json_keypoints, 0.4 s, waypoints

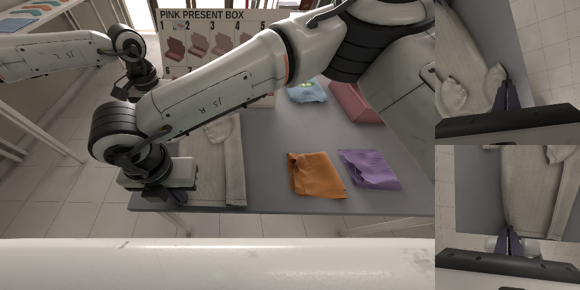R 260 91 814, 0 -9 -100, -2 -100 9, 5. L 501 167 814, -1 -9 -100, 16 98 -9, 4. Base. Head 0 55. Camera 141 -1 1218, 57 0 -82, 0 -100 0
{"right": {"points": [260.4, 101.8, 933.3, 260.4, 103.5, 812.7, 259.8, 79.1, 814.8]}, "left": {"points": [503.0, 177.7, 933.3, 503.2, 178.9, 812.7, 499.2, 155.2, 814.9]}, "base": [0.0, 0.0, 0.000], "head": [-0.001, 0.960]}

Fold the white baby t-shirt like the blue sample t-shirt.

{"right": {"points": [260.9, 100.4, 933.9, 260.9, 103.8, 813.3, 260.1, 77.5, 815.4]}, "left": {"points": [503.1, 176.8, 935.9, 503.3, 179.5, 815.2, 499.0, 153.7, 817.5]}, "base": [0.0, 0.1, 0.000]}
